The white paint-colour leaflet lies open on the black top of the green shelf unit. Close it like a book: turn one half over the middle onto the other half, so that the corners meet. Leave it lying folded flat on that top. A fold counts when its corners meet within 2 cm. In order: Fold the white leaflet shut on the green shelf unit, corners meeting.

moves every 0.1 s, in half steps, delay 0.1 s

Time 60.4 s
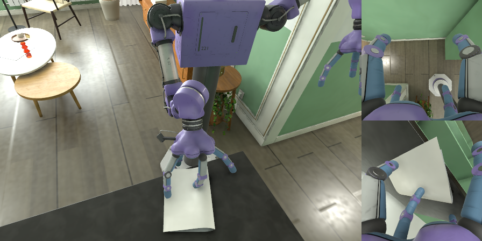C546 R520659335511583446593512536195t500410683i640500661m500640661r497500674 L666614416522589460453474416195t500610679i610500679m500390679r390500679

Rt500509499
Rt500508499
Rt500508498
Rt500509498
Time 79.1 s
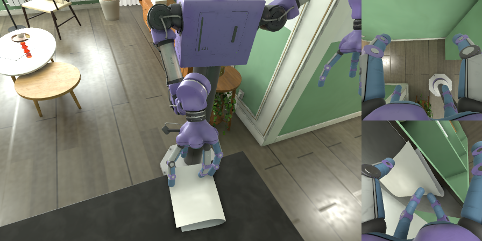C546 R525659344514584447593507536115t500400679i640500661m500535679r497500674 L666614416522589460453474416195t500610679i610500679m500390679r390500679

hold
hold
R500514500501494498500
R501522498501490498500
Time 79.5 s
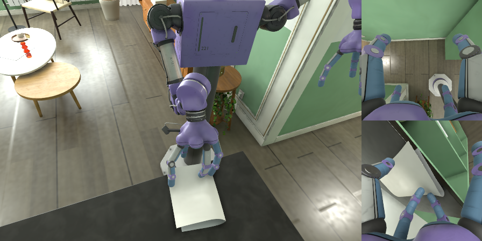C546 R525659344514584447593507537115t500400679i640500661m500535679r497500674 L666614416522589460453474416195t500610679i610500679m500390679r390500679

R499502498501488498500
R498476499502488499500m503502501
R494464508500488500500m504502501
R493468520500488500500m501501500
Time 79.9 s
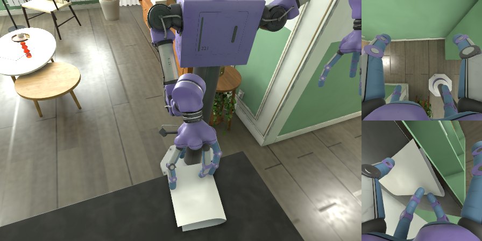C546 R525658344520584449589505544115t500400679i640500661m500535679r497500674 L666614416522589460453474416195t500610679i610500679m500390679r390500679

R492490525500490500500m499500500
R493510522500492500500
R498526515
R502530508
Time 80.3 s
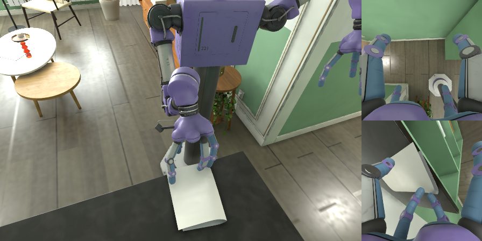C546 R524657349523584450586506550116t500400679i640500661m500535679r497500674 L666614416522589460453474416195t500610679i610500679m500390679r390500679

R504530501501500502500
R504520501499500502500
R502494499
R498468492m504503502
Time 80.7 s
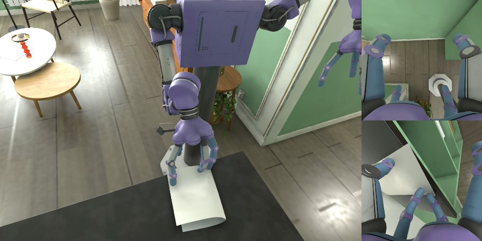C546 R524661350523584450586506551113t500400679i640500661m497532677r497500674 L666614416522589460453474416195t500610679i610500679m500390679r390500679

R500440475502498499500m504503502
R503426458503496497500m501501500
R506432436503496495500m499500500
R507446426502496493500
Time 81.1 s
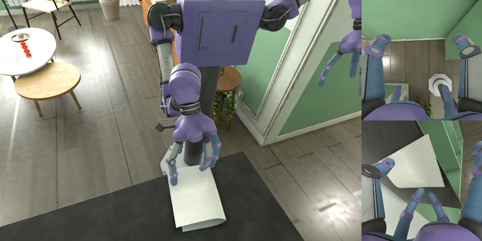C546 R525649343525584452585505552116t500400679i640500661m501536679r497500674 L666614416522589460453474416195t500610679i610500679m500390679r390500679

R508460438502496493500m499499500
R509474456503496495500
R507488480
R504496493
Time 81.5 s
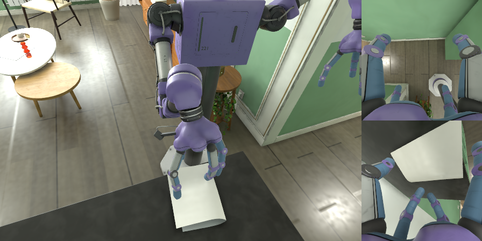C546 R527642332529585455584500555115t500400679i640500661m500535679r497500674 L666614416522589460453474416195t500610679i610500679m500390679r390500679

R500500500498500499500
hold
hold
Ri499500500
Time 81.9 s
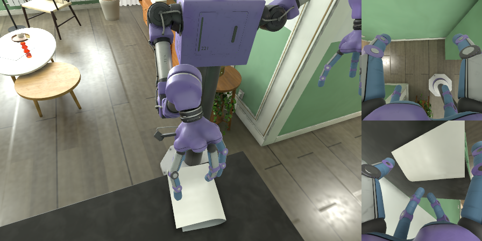C546 R527641332530584455584500555115t500400679i640500661m500535679r497500674 L666614416522589460453474416195t500610679i610500679m500390679r390500679

Ri491500506
Ri483500511
Ri482500511
Ri482500510
Ri481500508
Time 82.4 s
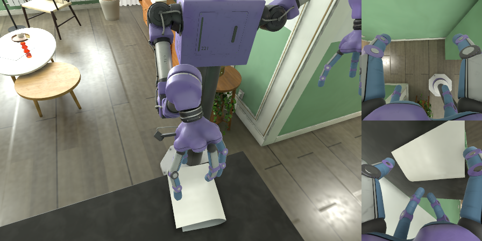C546 R527641332530584454584500555115t500400679i626500670m500535679r497500674 L666614416522589460453474416195t500610679i610500679m500390679r390500679

Ri481500507
Ri481500506
Ri480500505
Ri480500504
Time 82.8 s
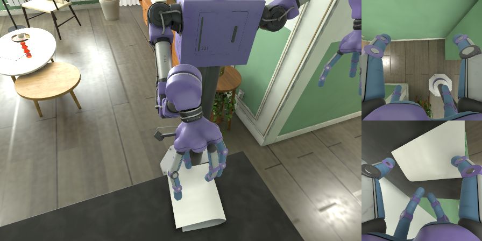C546 R527641332530584454584500555115t500400679i603500680m500535679r497500674 L666614416522589460453474416195t500610679i610500679m500390679r390500679

Ri480500503
Ri480500502
Ri482500501
R506496500498500499500i484500501
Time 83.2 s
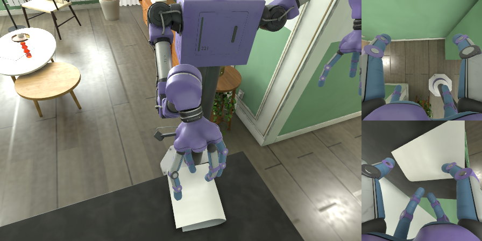C546 R527641332530584454584500555115t500400679i578500684m500535679r497500674 L666614416522589460453474416195t500610679i610500679m500390679r390500679

R518490504495502497500i485500501
R525494502493502496500i486500500
R526504495490504494500i486500500
R524514490488506493500i486500499
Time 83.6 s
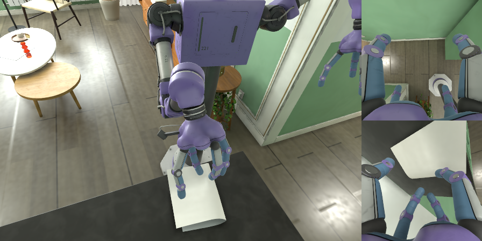C546 R530640332531582452584500554115t500400679i559500685m500535679r497500674 L666614416522589460453474416195t500610679i610500679m500390679r390500679

R524522488488506493500i486500499
R520524489490506494500i486500499
R514528490493506496500i487500498
R511522493493504498500i486500497
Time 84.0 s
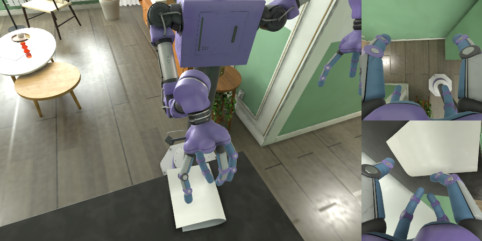C546 R535644329532577444586500550115t500400679i542500684m500535679r497500674 L666614416522589460453474416195t500610679i610500679m500390679r390500679

Ri486500497
Ri487500497
Ri490500497
hold
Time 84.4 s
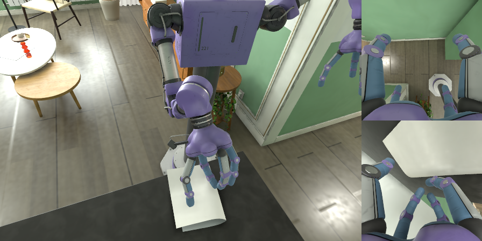C546 R536646328532575442587501549115t500400679i526500681m500535679r497500674 L666614416522589460453474416195t500610679i610500679m500390679r390500679

R500504500
R502524499
R505544497
R506552498
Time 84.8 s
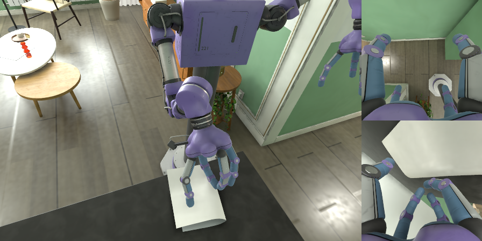C546 R536648328532575442587501549115t500400679i520500679m500535679r497500674 L666614416522589460453474416195t500610679i610500679m500390679r390500679

R504548501
R504538501499500498500
R504524501
R501492498
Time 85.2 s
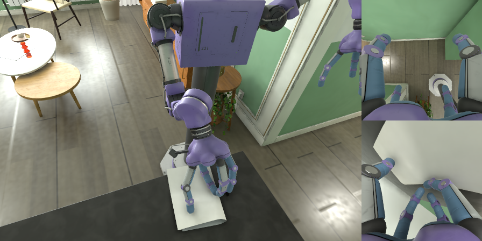C546 R538658328533574442587500549115t500400679i519500678m500535679r497500674 L666614416522589460453474416195t500610679i610500679m500390679r390500679

R500466492i505501503
R502460475500504500500
R502476460500508500500i501500501
R504510468i499500499
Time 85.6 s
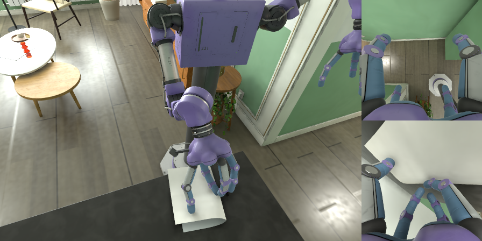C546 R538653326532574441588500548115t500400679i521500680m500535679r497500674 L666614416522589460453474416195t500610679i610500679m500390679r390500679

R504534484
R503538497
R504526499
R502492499
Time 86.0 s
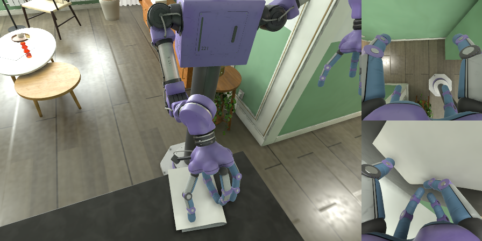C546 R538658321531575441589500546115t500400679i519500679m500535679r497500674 L666614416522589460453474416195t500610679i610500679m500390679r390500679

R500466494500502500500i505500503
R502460475500504500500
R504478462500506500500i501500501
R504510468500506500500i499500499
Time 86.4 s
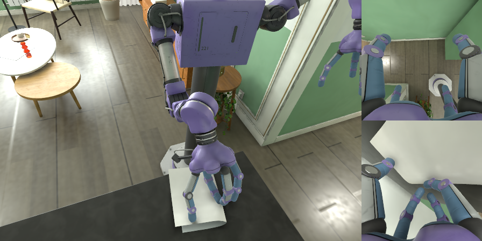C546 R539653319530575440589500545115t500400679i521500680m500535679r497500674 L666614416522589460453474416195t500610679i610500679m500390679r390500679

R505534486
R504538499
R502526499
R501492498
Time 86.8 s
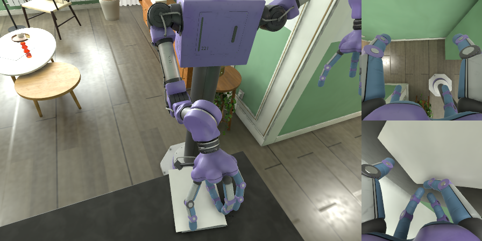C546 R540658315528575440591500542115t500400679i519500679m500535679r497500674 L666614416522589460453474416195t500610679i610500679m500390679r390500679

R500466494i505500502
R502460477498504501500
R501478465500506500500i501500501
R505510472500506500500
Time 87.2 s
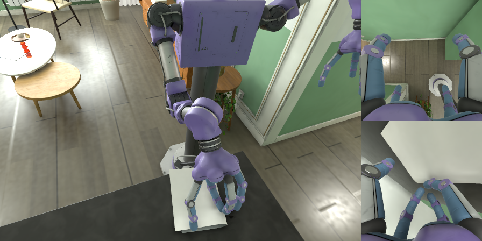C546 R540653313527575439591501542115t500400679i521500679m500535679r497500674 L666614416522589460453474416195t500610679i610500679m500390679r390500679

R503534487i499500500
R506540498
R504526499
R502492499
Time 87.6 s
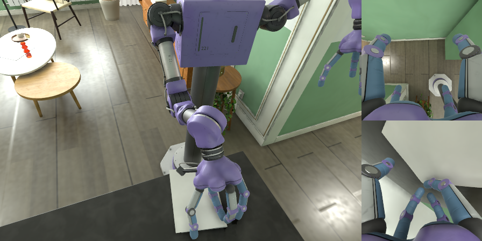C546 R541658309526575439592500539115t500400679i520500679m500535679r497500674 L666614416522589460453474416195t500610679i610500679m500390679r390500679

R498462499i505500502
R486436508i503500501
R467428525i501500500
R445444541
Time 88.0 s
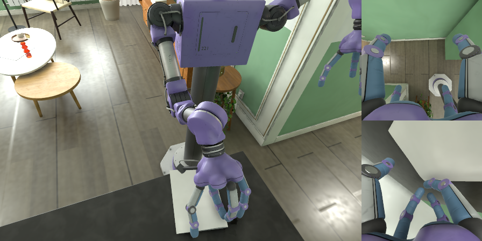C546 R540652309526575439592501539115t500400679i520500679m500535679r497500674 L666614416522589460453474416195t500610679i610500679m500390679r390500679

R427466552i499500500
R416494557
R421510554
R449512534502498499500
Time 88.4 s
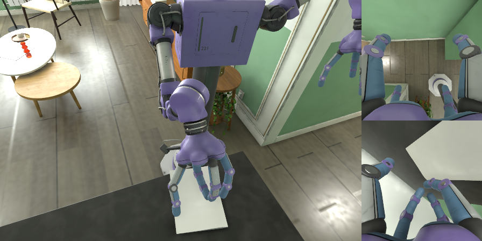C546 R526644319526574438592501539115t500400679i520500679m500535679r497500674 L666614416522589460453474416195t500610679i610500679m500390679r390500679

R481506513
hold
hold
hold
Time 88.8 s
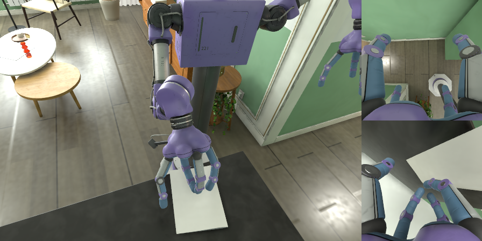C546 R519645324526574438592500540115t500400679i520500679m500535679r497500674 L666614416522589460453474416195t500610679i610500679m500390679r390500679

R485534500504500501500
R473564501507500502500
R477568500
R492548500
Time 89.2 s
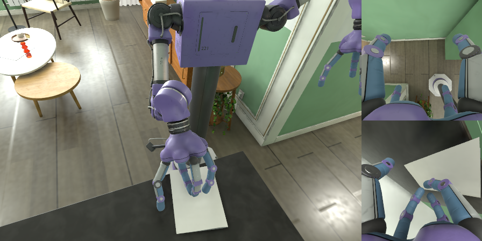C546 R517652324526576441592500540115t500400679i520500679m500535679r497500674 L666614416522589460453474416195t500610679i610500679m500390679r390500679

R500530500
R501518496
R508508481
R512506468i505500501
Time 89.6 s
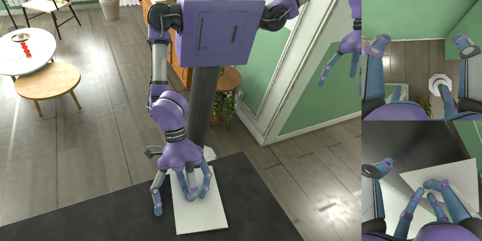C546 R516659324525577441592500540115t500400679i517500678m500535679r497500674 L666614416522589460453474416195t500610679i610500679m500390679r390500679

R515504461i508500502
R513500463i512500504
R510482477i515499505
R502460493i515499506
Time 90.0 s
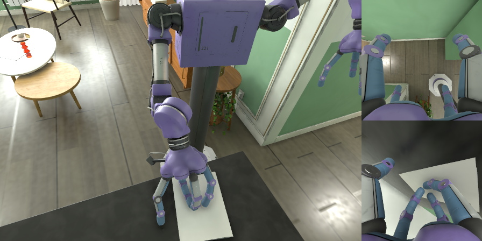C546 R518659317525577441592500540115t500400679i518500678m500535679r497500674 L666614416522589460453474416195t500610679i610500679m500390679r390500679

R487434512i503500502
R475422523496500499500i493500498
R480446518i490500497
Ri492500497
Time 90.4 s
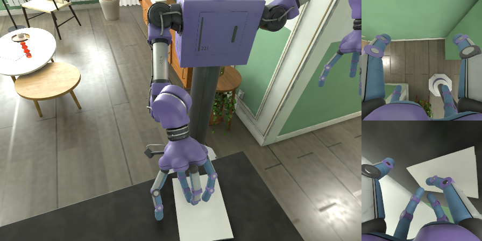C546 R516647318525576440592500539115t500400679i528500682m500535679r497500674 L666614416522589460453474416195t500610679i610500679m500390679r390500679

hold
hold
hold
R474472527498500499500t500534500i538500501m500532500r461500507
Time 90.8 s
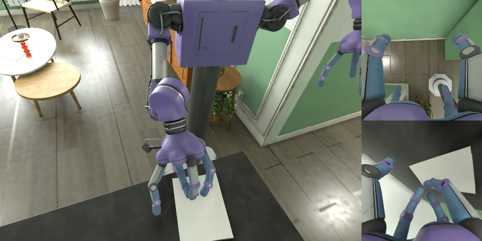C546 R515644319526576440592500540115t500400679i520500679m500535679r497500674 L666614416522589460453474416195t500610679i610500679m500390679r390500679

R448446555t500522500i558500500m500544500r426500505
R430440572495500497500t500501499i557500500m500549499r429500505
R428454573495500497500t500474499i553500497m500543498r433500498
R432470570t500473500i540500498m500534499r454500497
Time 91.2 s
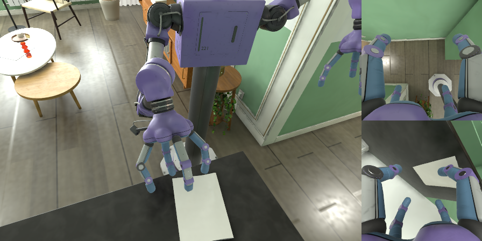C546 R505635330526573437592500539146t500415679i576500681m500581680r429500682 L666614416522589460453473416195t500610679i610500679m500390679r390500679

R438478564498498499500i527500498m500522499r470500497
R444484556t500492500
R453488550499500498500t500494500m500503500
R462492543499500498500t500495499
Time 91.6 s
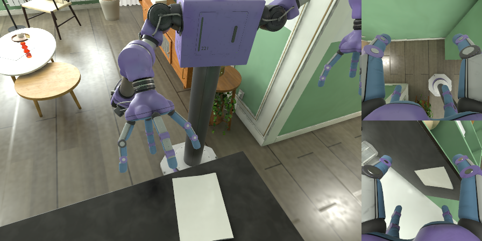C546 R492630343527572435592501539195t500392679i610500679m500609679r390500679 L666614416522589460453473416195t500610679i610500679m500390679r390500679

R467494538t500499499
R478496525499498498500t500501500
R490498511
hold
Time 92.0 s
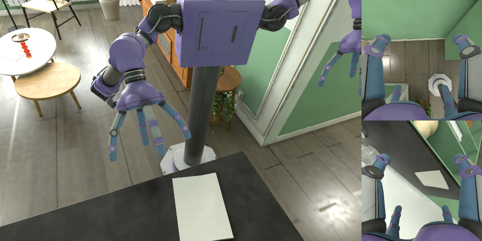C546 R486629349527571435592500539195t500390679i610500679m500610679r390500679 L666614416522589460453474416195t500610679i610500679m500390679r390500679

hold
hold
hold
hold
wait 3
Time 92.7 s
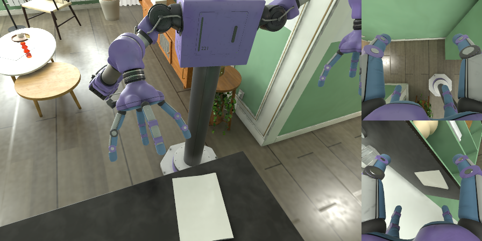C546 R486629349528571435592500539195t500390679i610500679m500610679r390500679 L666614416522589460453474416195t500610679i610500679m500390679r390500679

hold
hold
hold
hold
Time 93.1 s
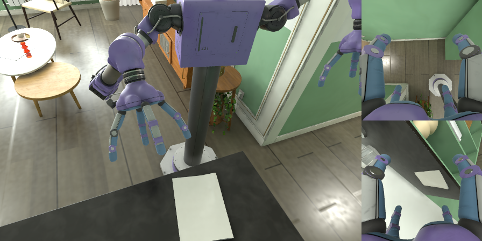C546 R486629349528571435592500539195t500390679i610500679m500610679r390500679 L666614416522589460453474416195t500610679i610500679m500390679r390500679

hold
hold
hold
hold
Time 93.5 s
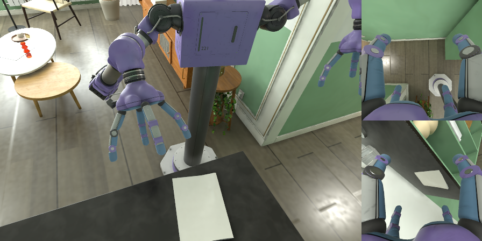C546 R486629349528571435592500539195t500390679i610500679m500610679r390500679 L666614416522589460453474416195t500610679i610500679m500390679r390500679

done
